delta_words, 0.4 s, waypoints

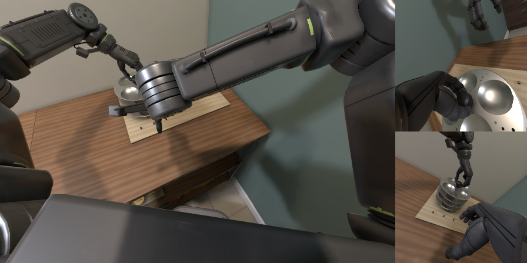R -110 318 254, -17 98 -4, -19 0 98, 64, tips 12 1 105, 18 77 105, 3 77 105, -11 78 102, -23 77 91. L -239 345 473, 0 100 0, -100 0 4, 26, tips 12 -19 104, 21 -58 106, 5 -58 105, -8 -36 47, -18 -35 43. Base. Camera 501, 0 83 55, 100 0 0

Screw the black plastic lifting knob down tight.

R right 0 open 1t500500500m500500500r500500500l500502499 L left 1 up 1 ccw 29 open 7t500504500i500494500m500494500r500500501l500501501 B500500500
